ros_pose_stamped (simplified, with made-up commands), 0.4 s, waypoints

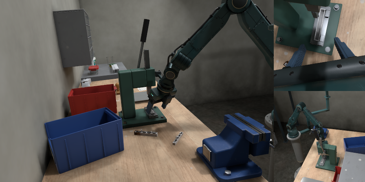R 495 160 66, 49 -21 -84, -38 -93 1, 76. Camera 12 929 418, 58 -76 -28, -81 -58 -9
pose: {position: {x: 0.4948, y: 0.1603, z: 0.0663}, orientation: {x: 0.943, y: -0.183, z: 0.273, w: 0.059}}
gripper: {position: 0.0757}

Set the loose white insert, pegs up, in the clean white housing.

pose: {position: {x: 0.4395, y: 0.1858, z: 0.0652}, orientation: {x: 0.954, y: 0.161, z: 0.249, w: -0.043}}
